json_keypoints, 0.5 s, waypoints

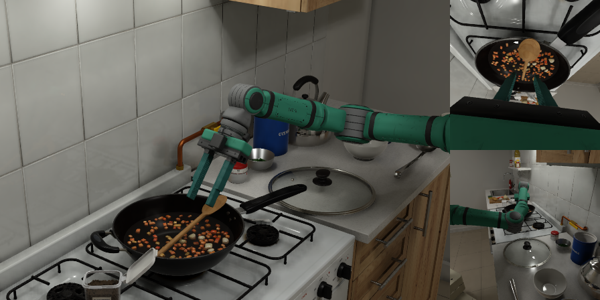R 180 709 157, -41 48 -78, -75 -66 0, 50. Camera -1391 946 983, 90 -17 -40, -18 -98 2
{"arm": {"points": [229.2, 652.1, 250.0, 205.8, 732.0, 156.8, 153.5, 686.2, 156.6]}}

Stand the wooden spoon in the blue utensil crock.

{"arm": {"points": [216.3, 669.9, 184.7, 192.8, 749.8, 91.6, 140.5, 703.9, 91.4]}}
